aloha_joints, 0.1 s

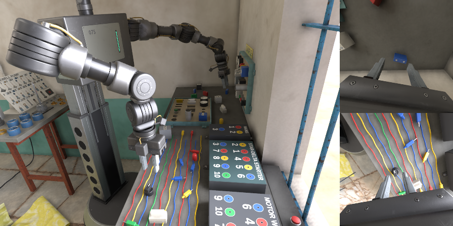R joints 96 33 -124 98 -59 1 -124, 519 -280 106, 0 0 -100, 99 14 0, 32. L joints 76 65 -109 48 -49 19 84, 489 716 67, 21 0 -98, -3 100 -1, 61. Torso joints 812. Base. Camera 872 -696 555, -48 77 -43, 87 49 -8
[1.328, 1.135, -1.911, 0.837, -0.856, 0.323, 1.461, 0.56, 1.668, 0.572, -2.165, 1.708, -1.026, 0.010, -2.170, 0.29, 0.812, 0.000, 0.000, 0.000]

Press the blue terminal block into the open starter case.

[1.286, 1.074, -1.932, 0.698, -0.828, 0.398, 1.426, 0.56, 1.669, 0.573, -2.165, 1.712, -1.026, 0.008, -2.168, 0.29, 0.812, 0.000, 0.000, 0.000]
